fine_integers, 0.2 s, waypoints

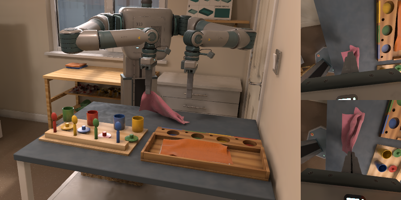R 488 -87 136, 1 0 -100, 88 -48 0, 2. L 579 84 134, 0 0 -100, 87 -49 0, 0. Base. Camera 1738 -414 505, -92 25 -30, 25 97 3
48835,-8746,13573,27032,15968,82,241,57892,8365,13431,27040,15907,33,0,0,0,0

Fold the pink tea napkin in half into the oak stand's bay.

49365,-9091,15773,27030,15934,26,536,58422,8020,15631,26992,15939,43,0,-36,-48,-1
